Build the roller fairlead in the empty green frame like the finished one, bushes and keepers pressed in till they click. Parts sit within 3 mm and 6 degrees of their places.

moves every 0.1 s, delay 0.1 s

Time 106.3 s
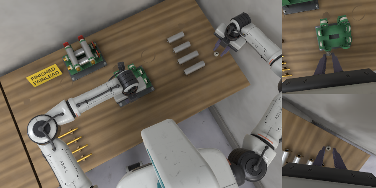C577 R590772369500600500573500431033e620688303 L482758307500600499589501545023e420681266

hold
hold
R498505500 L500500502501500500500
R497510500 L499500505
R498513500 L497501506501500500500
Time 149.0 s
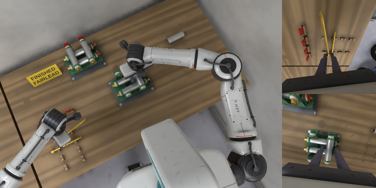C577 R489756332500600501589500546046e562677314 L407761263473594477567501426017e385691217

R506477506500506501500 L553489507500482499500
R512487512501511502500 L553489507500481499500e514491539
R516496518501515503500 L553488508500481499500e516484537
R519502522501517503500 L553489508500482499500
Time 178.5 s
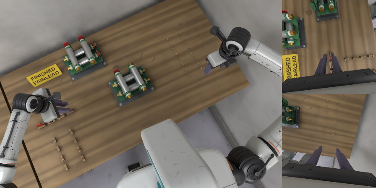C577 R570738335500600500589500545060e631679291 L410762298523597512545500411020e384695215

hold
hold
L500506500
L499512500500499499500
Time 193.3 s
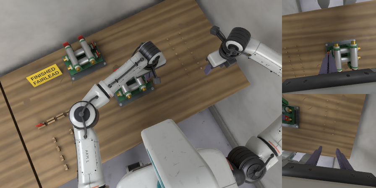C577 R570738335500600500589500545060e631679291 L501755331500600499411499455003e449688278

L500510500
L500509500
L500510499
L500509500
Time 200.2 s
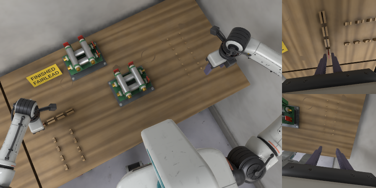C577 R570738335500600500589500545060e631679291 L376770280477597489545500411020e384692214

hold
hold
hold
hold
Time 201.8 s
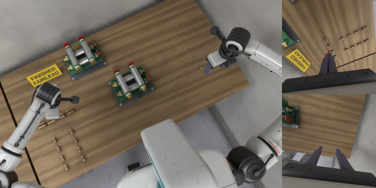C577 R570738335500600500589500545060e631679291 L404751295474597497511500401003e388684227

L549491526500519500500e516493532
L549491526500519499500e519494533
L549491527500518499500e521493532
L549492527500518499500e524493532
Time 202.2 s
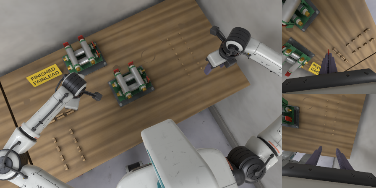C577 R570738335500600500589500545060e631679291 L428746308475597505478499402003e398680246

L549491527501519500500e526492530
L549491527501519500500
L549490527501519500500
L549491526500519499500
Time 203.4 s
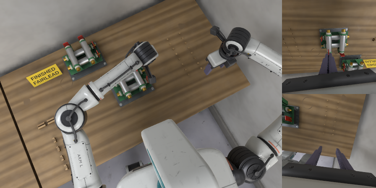C577 R570738335500600500589500545060e631679291 L491741341487597522413499450003e444678276

L514528508501505499500
L505528503
L501522501500501500500
R500500500 L500512500
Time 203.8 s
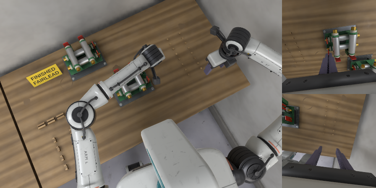C577 R570738335500600500589500545060e631679291 L495752343488597523411500455003e447684278

hold
hold
hold
L499504500
L499508500
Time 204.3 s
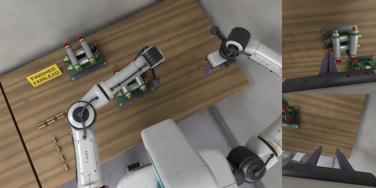C577 R570738335500600500589500545060e631679291 L495753343488597523411500455003e447685278

L499509500
L500509500
L500510500
L500510500
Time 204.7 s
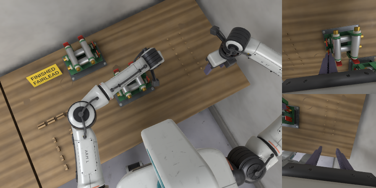C577 R570738335500600500589500545060e631679291 L495757343488597523411500455003e447687278

L500509500
L500509500
L500509500
L499510500
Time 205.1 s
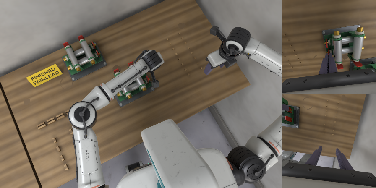C577 R570738335500600500589500545060e631679291 L495760343488597523411500455003e447689278

L499510500
hold
L499504500
L499499500
L499498500
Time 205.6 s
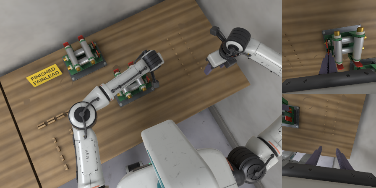C577 R570738335500600500589500545060e631679291 L495760343489597523411500455003e447689278

L499497500
hold
hold
L500500500
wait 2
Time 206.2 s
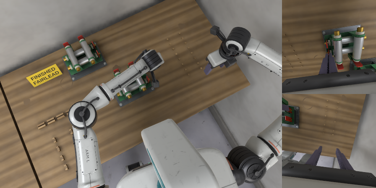C577 R570738335500600500589500545060e631679291 L495760343488597523411500455003e447689278

hold
L500500500500500500512
hold
hold
hold
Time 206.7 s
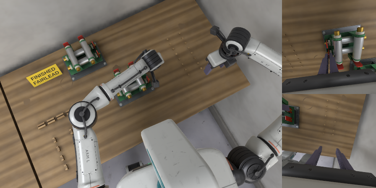C577 R570738335500600500589500545060e631679291 L495760343488597523411500455015e447689278

L500499500
L500492500
L499483500
L497471498
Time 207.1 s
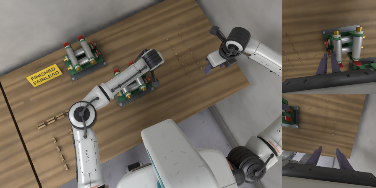C577 R570738335500600500589500545060e631679291 L495758343488597523411500455015e447688278

L494462496499500499500
L484462488496500498500
L470468479493499497540
L462472473491500496540e463485485
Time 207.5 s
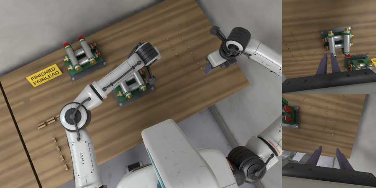C577 R570738335500600500589500545060e631679291 L488741338491598518411500454015e439680275

L460473471490500495540
L462473471491500495540
L463475472491500496540
L471481478492500497524
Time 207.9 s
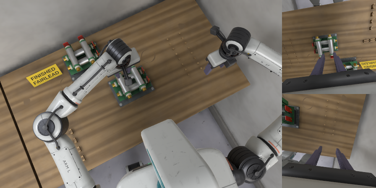C577 R570738335500600500589500545060e631679291 L471729326498600505411501455055e423676267

L481488485494500498500
L490494492
hold
hold
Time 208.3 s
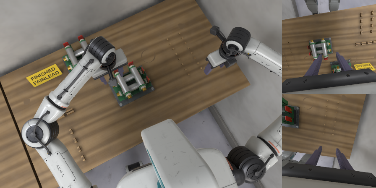C577 R570738335500600500589500545060e631679291 L465726322500600500411500455060e419676265

hold
hold
hold
hold
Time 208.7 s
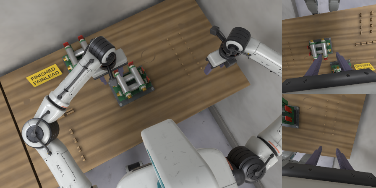C577 R570738335500600500589500545060e631679291 L465726322500600500411500455060e419676265

hold
hold
hold
hold
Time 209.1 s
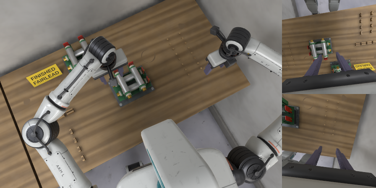C577 R570738335500600500589500545060e631679291 L465726322500600500411500455060e419675265

done
